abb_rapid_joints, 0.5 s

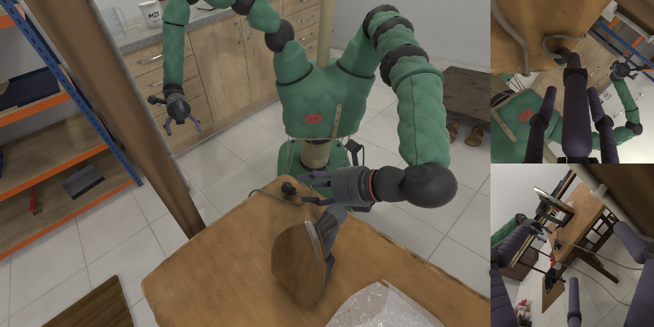R joints 67 20 20 99 80 81 39, 431 -496 819, 89 46 -7, 42 -86 -29, 102. L joints -8 88 -4 23 32 97 39, 643 -110 762, -42 -71 -56, 60 -68 41, 50. Torso joints 27. Camera 1012 -160 1227, -69 -18 -70, -12 98 -14
T_ROB_R: MoveAbsJ [67.2,20.5,20.2,99.1,80.3,81.4,39.0], vmax, fine, tool0;
T_ROB_R: g_MoveTo 101.9;
T_ROB_L: MoveAbsJ [-7.7,88.1,-4.4,22.9,32.2,96.8,39.1], vmax, fine, tool0;
T_ROB_L: g_MoveTo 50.0;
Set_torso [27.1];

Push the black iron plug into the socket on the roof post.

T_ROB_R: g_MoveTo 102.0;
T_ROB_L: MoveAbsJ [-9.0,80.9,2.9,31.6,32.6,88.7,35.6], vmax, fine, tool0;
